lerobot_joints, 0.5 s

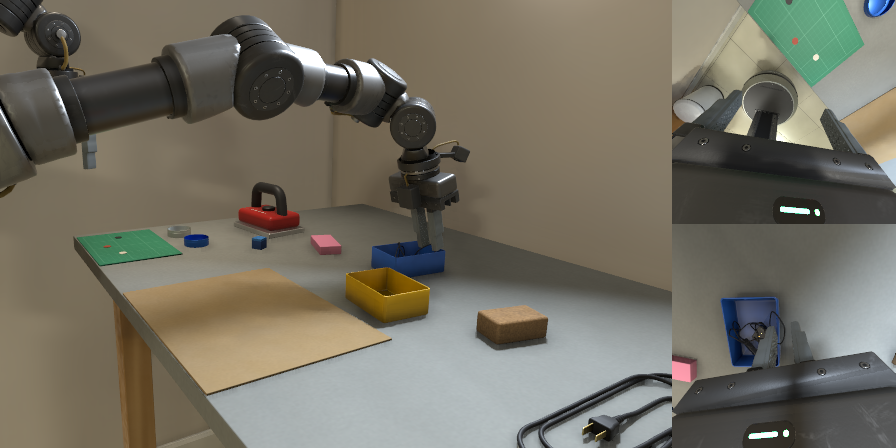R joints -65 143 19 38 -51 44 131, 641 -665 916, 21 -15 -97, -48 -88 3, 21. L joints 149 -12 -132 94 -27 53 -155, 455 -41 1032, 0 0 -100, 0 -100 0, 110. Torso joints 598. Camera -254 -838 1153, 91 35 -23, 37 -93 3
{"right_j1.pos": -65.0, "right_j2.pos": 142.5, "right_j3.pos": 19.4, "right_j4.pos": 38.4, "right_j5.pos": -51.1, "right_j6.pos": 44.2, "right_j7.pos": 130.6, "right_grip.pos": 19, "left_j1.pos": 148.8, "left_j2.pos": -11.8, "left_j3.pos": -131.5, "left_j4.pos": 93.9, "left_j5.pos": -27.2, "left_j6.pos": 53.5, "left_j7.pos": -154.9, "left_grip.pos": 100, "t1.pos": 597.8}

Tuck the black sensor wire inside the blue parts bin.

{"right_j1.pos": -65.5, "right_j2.pos": 142.3, "right_j3.pos": 19.8, "right_j4.pos": 38.4, "right_j5.pos": -50.8, "right_j6.pos": 43.7, "right_j7.pos": 130.6, "right_grip.pos": 0, "left_j1.pos": 148.8, "left_j2.pos": -11.7, "left_j3.pos": -131.5, "left_j4.pos": 93.9, "left_j5.pos": -27.2, "left_j6.pos": 53.5, "left_j7.pos": -154.9, "left_grip.pos": 100, "t1.pos": 597.9}
